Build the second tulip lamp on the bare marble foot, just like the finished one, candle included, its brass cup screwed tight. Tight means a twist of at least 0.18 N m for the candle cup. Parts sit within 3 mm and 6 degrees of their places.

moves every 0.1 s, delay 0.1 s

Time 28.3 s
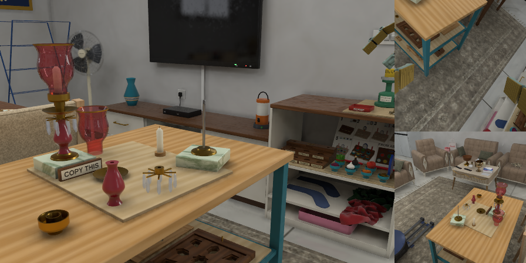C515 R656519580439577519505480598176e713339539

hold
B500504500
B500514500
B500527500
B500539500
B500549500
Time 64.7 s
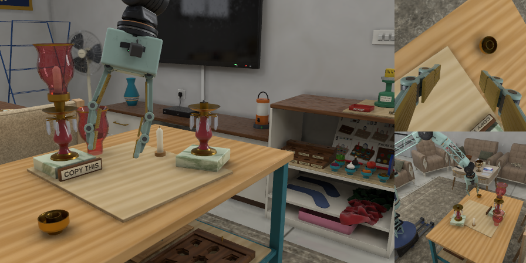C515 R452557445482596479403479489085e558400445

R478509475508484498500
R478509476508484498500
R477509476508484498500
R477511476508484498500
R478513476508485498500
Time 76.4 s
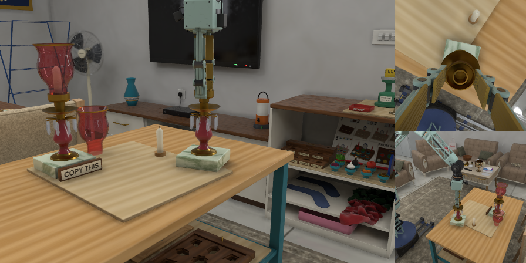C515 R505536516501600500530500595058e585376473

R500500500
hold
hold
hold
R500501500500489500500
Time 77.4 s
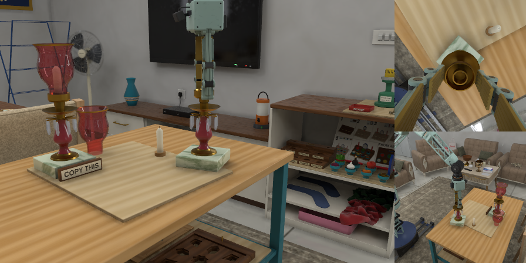C515 R505537516501600501465500594069e584376473

R500500499500461500500
R500500500500462501500
R500500500500462500500
R500499500500461500500
R500500500500461500500
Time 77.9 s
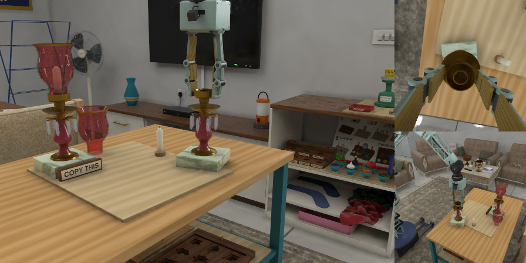C515 R505536516500600501410500544069e585376473

R501500501500461500500
R500500500500462500500
R499500500500462500500
R499500500500461500500
R500500500500461500500
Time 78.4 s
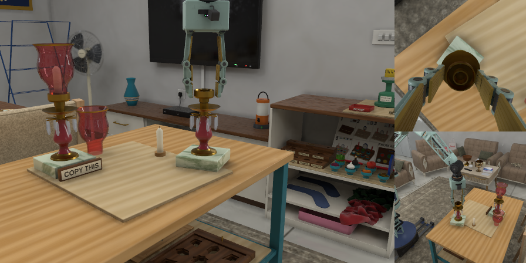C515 R505536516499600500405499470069e585376473

R500500500500462500500
R500500500500461500500
R500501500500461500500
R500500500500461500500
R500499500500462500500
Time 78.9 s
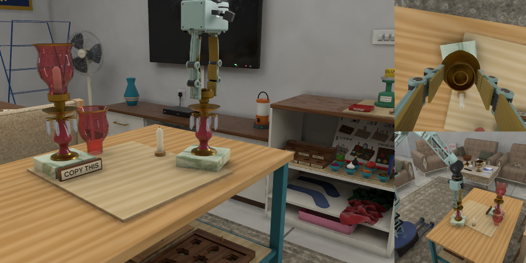C515 R505537516499600500445499417069e585376474

R500500500500462500500
R500500500500461500500
R500500500500461500500
R500500500500462500500
R501500500501462500500
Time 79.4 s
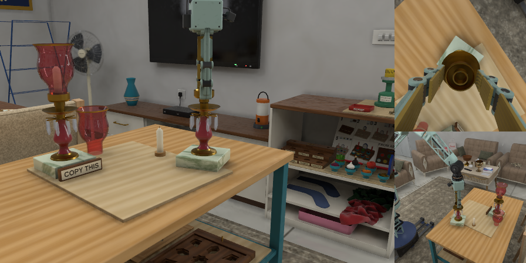C515 R505536516500600499524499403069e585376474

R501500500501461500500
R500500500500461500500
R499500500500462500500
R500500500500461500500
R500500499500461500500
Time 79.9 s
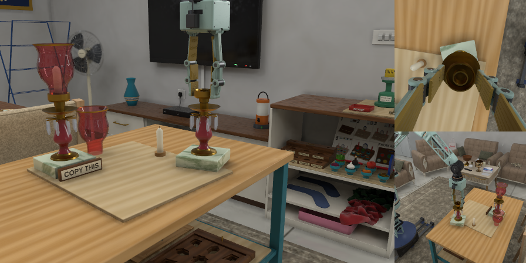C515 R505536516500600499585500447069e585376474

R500500500500462500500
R500500500500462500500
R500500500500461500500
R500500500500461500500
R500500500500461500500
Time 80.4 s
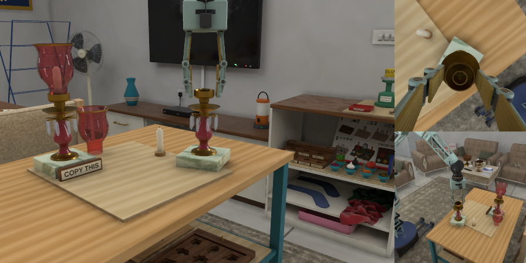C515 R505536516500600499599500512069e585376474

R500500500500462500500
R500500500500462500500
R500500500500461500500
R500500500500472500500
R500500500500488500500
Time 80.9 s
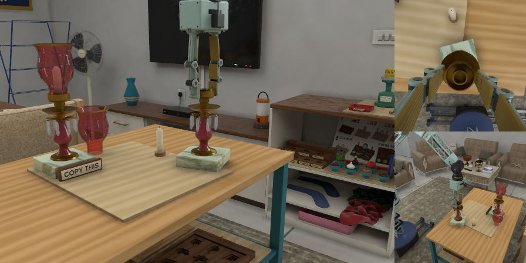C515 R505536516501600500563500577069e585377474

hold
R500500500500501501479
hold
hold
hold
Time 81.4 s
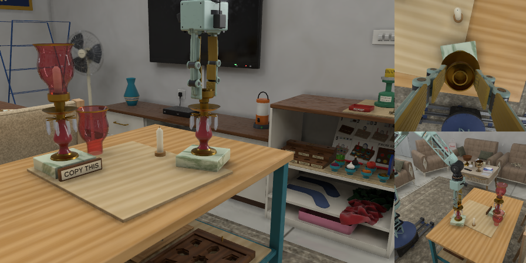C515 R505537516500600500562500579059e585376474

hold
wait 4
R500499499
hold
hold
R500499500500503500500
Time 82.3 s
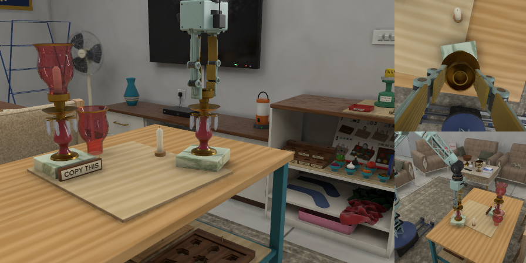C515 R505537516500600500562500579058e585376474

R500499500500517500500
R500499500500531500500
R500499500500538500500
R500499500500539500500
R500499500500538500500
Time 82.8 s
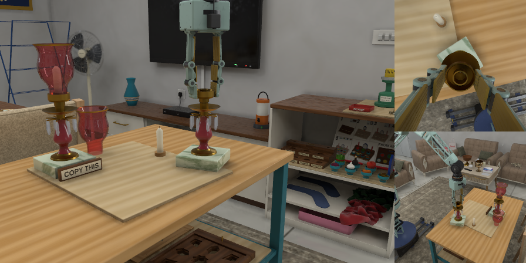C515 R505537516500600500592500540058e585376474

R500499500500538500500
R500499500500539500500
R500499500500539500500
R500499500500539500500
R500499500500538500500
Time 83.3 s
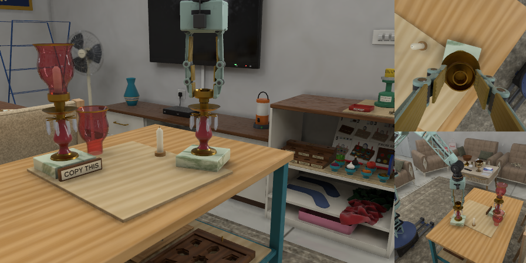C515 R505537516500600500591500459058e585376474

R500499500500538500500
R500499500500539500500
R500499500500539500500
R500499500500539500500
R500500500500539500500
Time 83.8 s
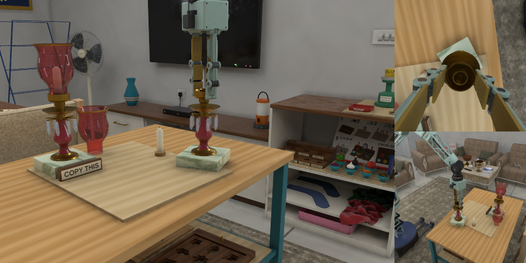C515 R505537516500600500539500408058e585376474

R500500500500539500500
R500500500500538500500
R500500500500538500500
R500500500500538500500
R500500500500539500500
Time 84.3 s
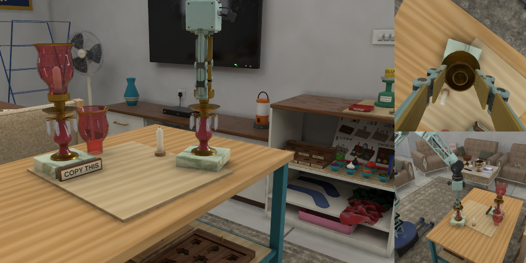C515 R505537516500600500465500406058e585376474

R500500500500539500500
R500500500500539501500
R500500500500539500500
R500500500500538500500
R500500500500538500500
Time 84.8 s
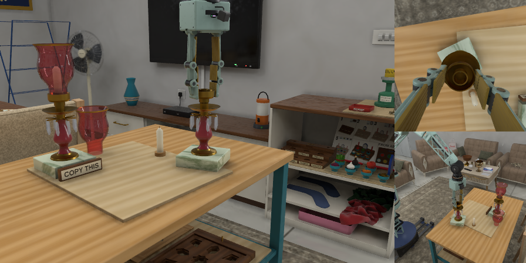C515 R505537516500600500410500456058e585376474

R500500500500539500500
R500500500500539500500
R500500500500539500500
R501500500500539500500
R500500500500538500500
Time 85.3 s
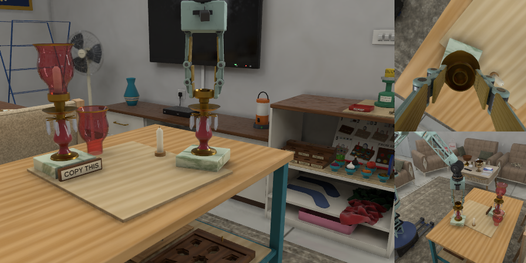C515 R505537516500600500403500523058e585376474

R500500500500538500500
R500500500500539500500
R500500500500539500500
R500500500500538500500
R500500500500538500500
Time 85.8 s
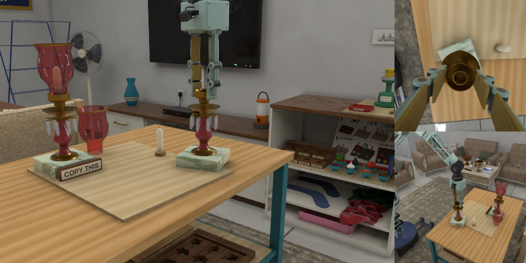C515 R505537516500600500451500587058e585377474

R500500500500539500500
R500500500500539500500
R500500500500538500500
R500500500500536500500
R500500500500522500500
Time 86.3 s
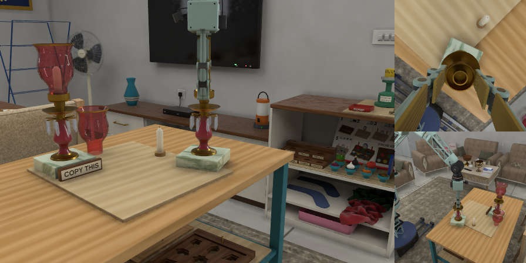C515 R505537516500600500523500597058e584377474

hold
hold
hold
R500500500500500500510
hold
hold
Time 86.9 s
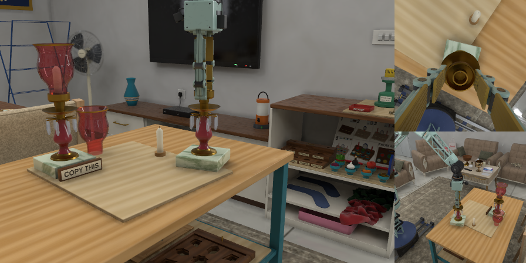C515 R505537516500600500529500596063e584377474

hold
hold
hold
R500500499500491500500
R500500499500475500500
R500500500500464500500
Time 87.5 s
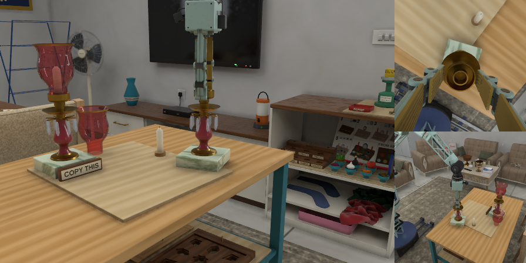C515 R505537516500600500511500599068e584377474

R500500501500461500500
R500500500500461500500
R500500500500461500500
R500499500500461500500
R500500500500462500500
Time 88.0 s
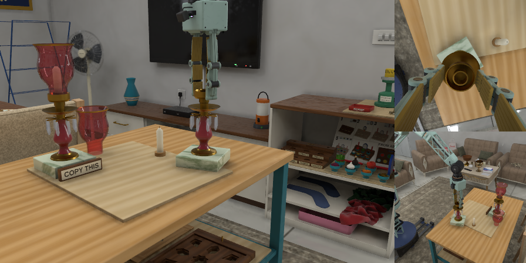C515 R504537516500600500439500579068e585376473

R500500500500462500500
R500500500500461500500
R500500500500461500500
R500500500500462500500
R500500500500462500500
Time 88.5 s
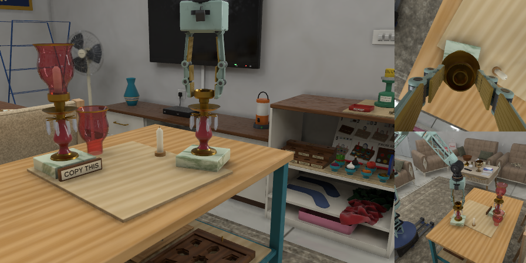C515 R505537516500600500401500516068e585376473

R500500500500461500500
R500500500500461500500
R500500500500462500500
R500500500500462500500
R500500500500462500500
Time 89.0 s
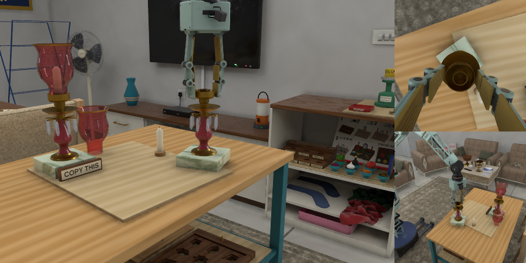C515 R505537516500600500417500444068e585376473

R500500500500461500500
R500500500500461500500
R500500500500461500500
R500500500500462500500
R500500500500462500500
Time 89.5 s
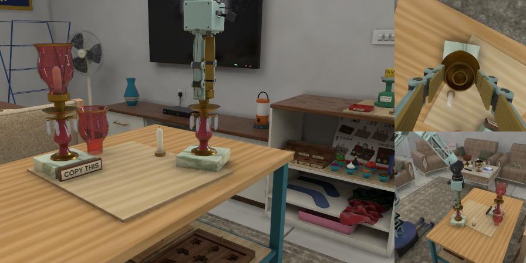C515 R505537516500600500478500403068e585376474

R500500500500461500500
R500500500500461500500
R500500500500461500500
R500500500500462500500
R500500500500462500500
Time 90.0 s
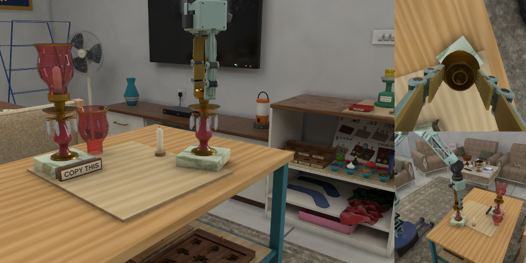C515 R505537516500600499551500414068e585377474

R500500500500461500500
R500500500500461500500
R500500500500462500500
R500500500500462500500
R500500500500461500500
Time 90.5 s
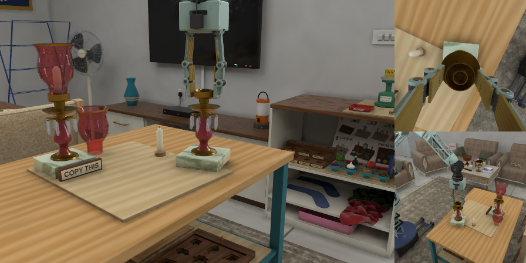C515 R505537516500600500596499473068e584377474

R500500500500462500500
R500500500500462500500
R500500500500462500500
R500500500500462500500
R500500500500461501500
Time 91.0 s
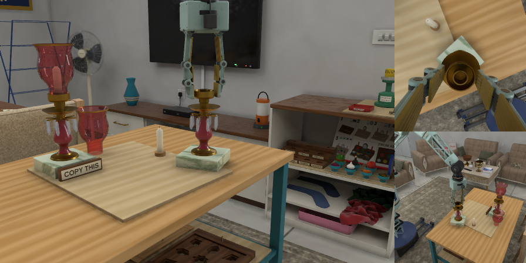C515 R505537516501600500589499545068e584377474

R500500500500461501500
R501500500500470500500
R500500500500487500500
R500500500500498500500
R500500500
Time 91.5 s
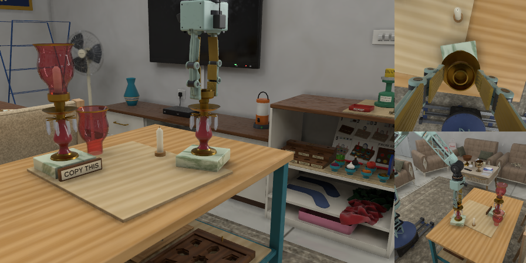C515 R505537516500600500562500578069e585376474

R500500500500500500480
hold
hold
hold
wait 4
R500500500500517500500
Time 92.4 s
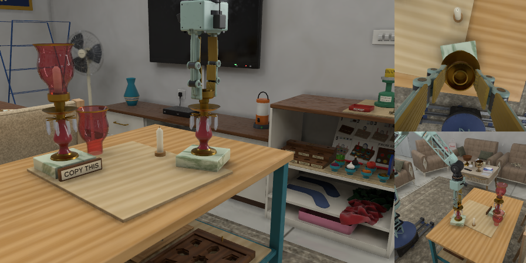C515 R505537516500600500562500578058e585376474

R500500500500534500500
R500500500500539500500
R500500500500539500500
R500500500500538500500
R500500500500538500500
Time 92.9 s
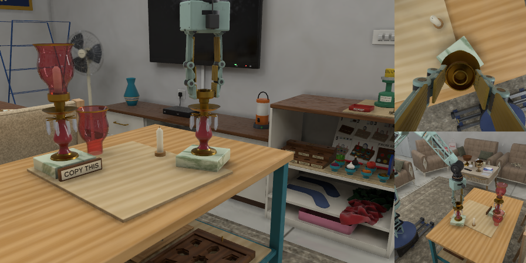C515 R505537516500600500597500526058e585376474

R500500500500539500500
R500500500500539500500
R500500500500539500500
R500500500500539500500
R500500500500538500500
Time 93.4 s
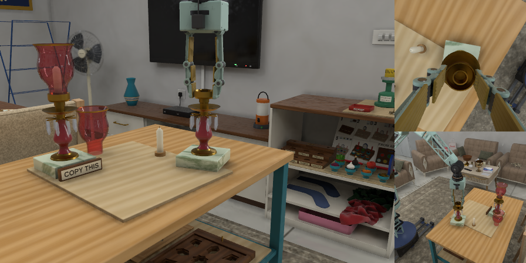C515 R504537516500600500588500452058e584377474

R500500500500539500500
R500500500500539500500
R501500500500538500500
R501500500500538500500
R501500500500539500500
